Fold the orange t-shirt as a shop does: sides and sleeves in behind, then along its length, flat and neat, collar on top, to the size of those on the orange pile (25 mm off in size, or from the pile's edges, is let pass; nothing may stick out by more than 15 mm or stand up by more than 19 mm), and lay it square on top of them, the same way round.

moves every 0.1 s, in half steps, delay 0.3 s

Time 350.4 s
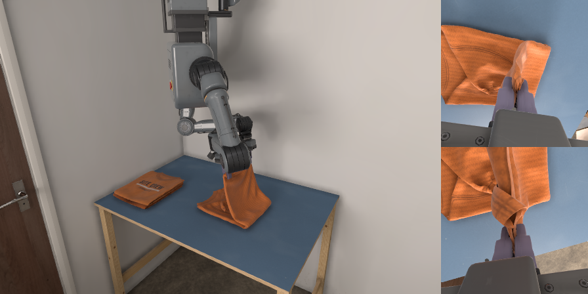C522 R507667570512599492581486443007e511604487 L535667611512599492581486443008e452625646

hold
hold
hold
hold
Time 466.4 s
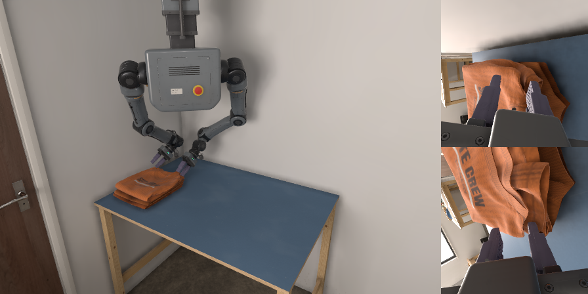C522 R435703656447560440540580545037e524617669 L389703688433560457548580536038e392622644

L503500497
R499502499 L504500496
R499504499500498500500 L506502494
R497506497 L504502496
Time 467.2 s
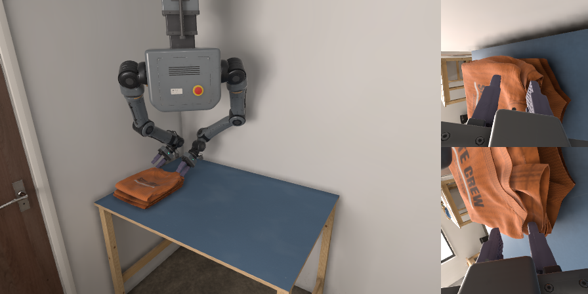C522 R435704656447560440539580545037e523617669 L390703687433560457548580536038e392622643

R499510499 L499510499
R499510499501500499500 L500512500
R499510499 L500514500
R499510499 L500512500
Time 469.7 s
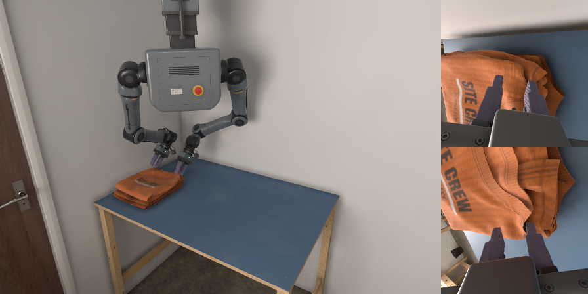C522 R434702653463582456552558563032e526617668 L389702684453581466558558558032e381628624

hold
hold
hold
hold
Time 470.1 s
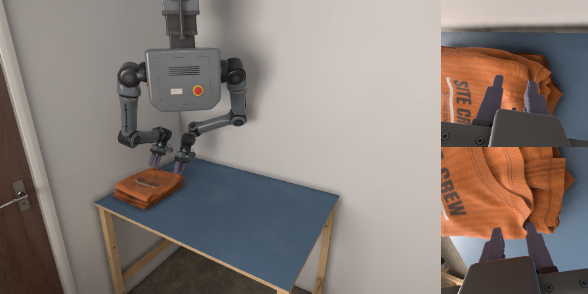C522 R433702652468588464556548568032e524617668 L388702683461587472560548564032e379630618

R500500500
R499498499506500494500 L500498500504498496500
R496494496513498487500 L497494497511494489500
R494494491517498483500 L493496493517490483500
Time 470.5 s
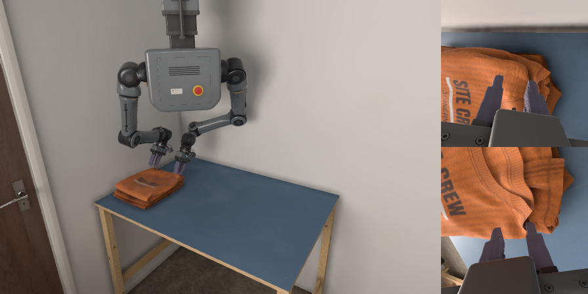C522 R433702653468588464556548568032e524617669 L388702684460587472560548564032e379630618

R494498491519498482500 L493500493519490482500
R496502493520498483500 L496502493519492482500
R494504494520500483500 L497502494520492483500
R496504493520500483500 L497504494520490483500
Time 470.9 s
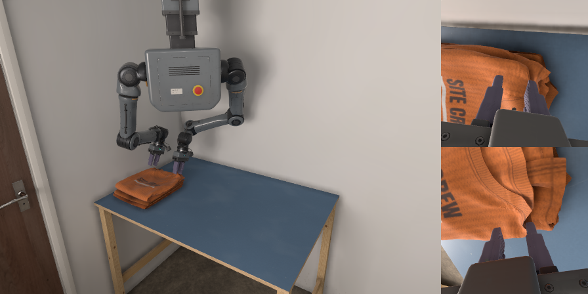C522 R432701651479594474559533573032e518617669 L387701683472594480560533573032e379631608

R496506493520498483500 L496506496519490482500
R496506496519498485500 L496506496517492483500
R497506497516500488500 L496506496516494488500
R499504496511500489500 L497506497513494490500
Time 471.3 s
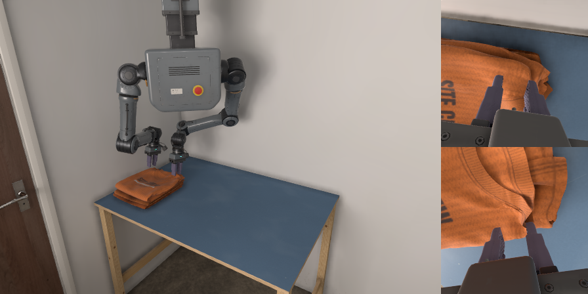C522 R431702650491599489562514577032e509618668 L386702681486599493558514580032e383632597

R500504497509498492500 L499504499509496492500
R499502501506498494500 L500502500506498494500
R501502501503500497500e491496503
R500500500
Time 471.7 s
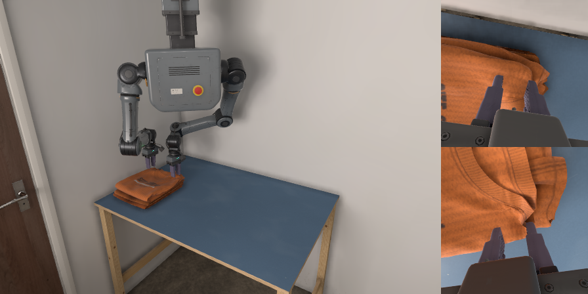C522 R430703649500600499562501579032e502618666 L386703681495600502555501584032e389631591

hold
hold
hold
hold
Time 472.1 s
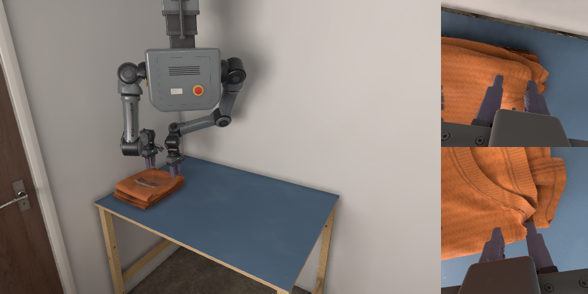C522 R430703649501600500562499579032e501618666 L386703681496600503555500584032e390631590

hold
R500504497 L500504500
R500506497 L500508500
R500510497 L500510500e489500505
R500512497 L500512500e487500507
R499514499 L499514501e493500504
R500514497500500503500 L500514500e497500503
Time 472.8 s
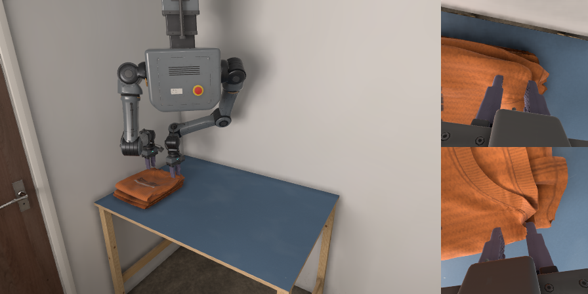C522 R430704649501600500562499579032e501618666 L386704681496600503555500584032e388631591

R501514499 L500514500e497500503
R501512499 L500514500499500501500e496500504
R500510500 L500510500
R500508500 L500508500
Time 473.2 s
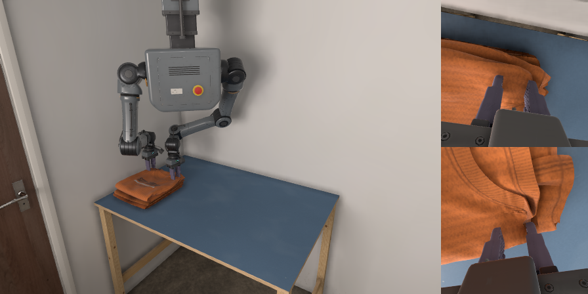C522 R430707648500600500562500579032e502618665 L386707681496600503555500584032e387631592

R500504500
hold
hold
hold
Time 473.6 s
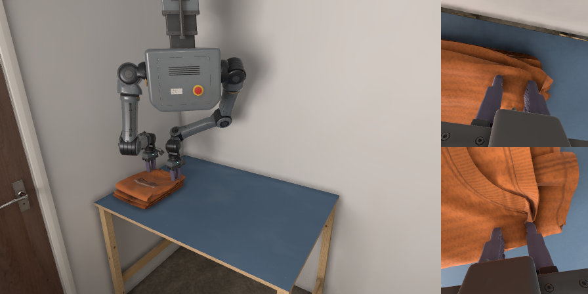C522 R431709648500600500562500579032e501618665 L386709681495600502555501584032e386631592

R500502500 L500502500
L500504500
L500506500
hold
R500502500 L500504500
hold
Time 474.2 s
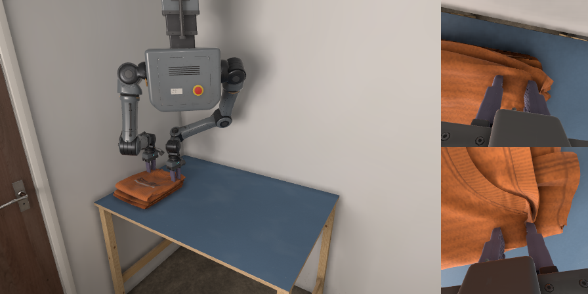C522 R430710648500600500562500579032e501618665 L386710681495600502555500584032e386631592

R500502500
L500502500
R500502500 L500504500
hold
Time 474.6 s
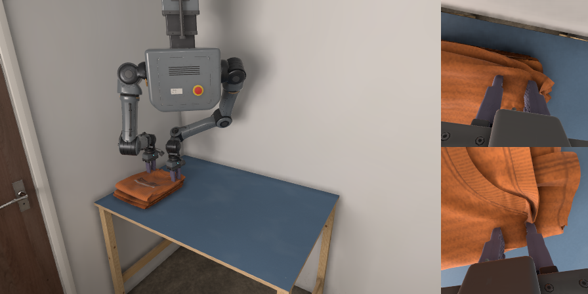C522 R430710648500600500562500579032e501618665 L386710681495600502555501584032e386631593

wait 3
R500502500 L500502500
L500504500
hold
R501502499
hold
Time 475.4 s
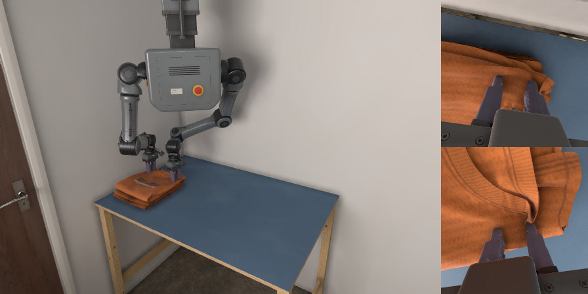C522 R430710648500600500562500579032e501618665 L386711681495600502555501584032e386631593

R500502500
L500504500
R500502500
hold
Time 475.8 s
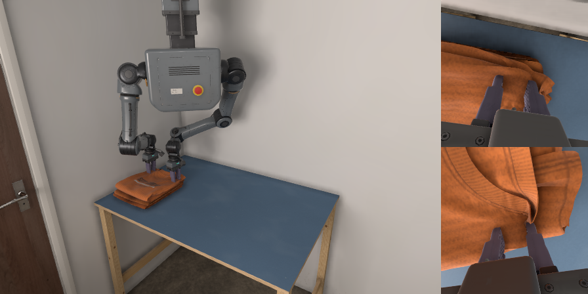C522 R430710648500600500562500579032e501618665 L386711681495600502555501584032e386631593

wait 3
R500502500
R500504500
hold
L500504500
R500502500
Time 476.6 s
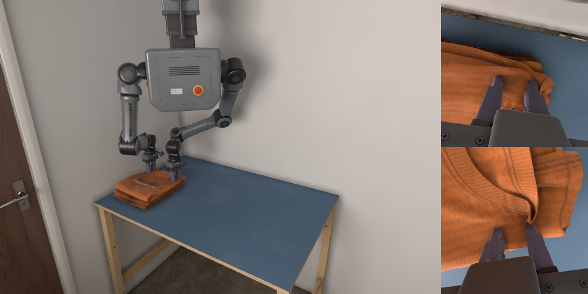C522 R430711648500600500562500579032e501618665 L386711681495600502555501584032e386631593

hold
R500504500
hold
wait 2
R501502499500500500494 L500502500500500500495
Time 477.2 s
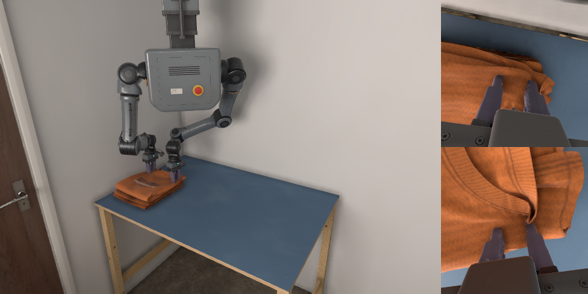C522 R430711648500600500562500579032e501618665 L386711681495600502555501584032e386631593

hold
L500504500
hold
R500504500
hold
R500502500500500500496 L500504500501500499495
hold
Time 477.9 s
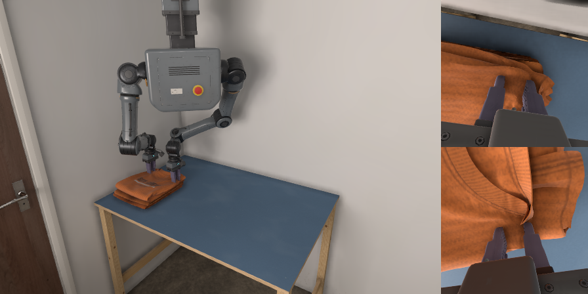C522 R430711648500600500562500579026e501619665 L386711681495600502555501584027e386631593

R500502500500500500495 L500502500500500500495
hold
R501502499500502500495 L500504500501500501494
hold
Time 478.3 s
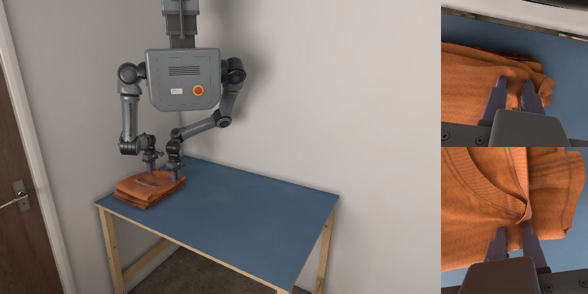C522 R430711648500600500562500579018e501619665 L386711681496600502555501584018e386631593

R500504497500500500496 L500504497500500500496
hold
R500502500500500500497 L500504497500500500497
L500506497
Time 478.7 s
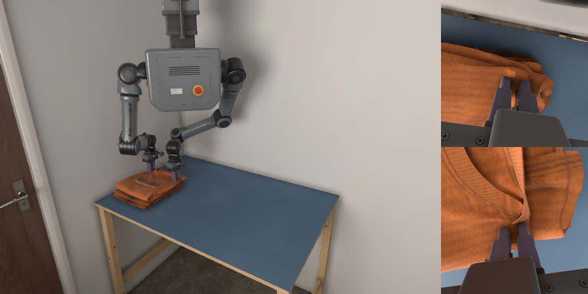C522 R430711648500600500562500578010e501619665 L386711681495600503555500584009e386631593

R500504497 L500506497
hold
hold
R500502497
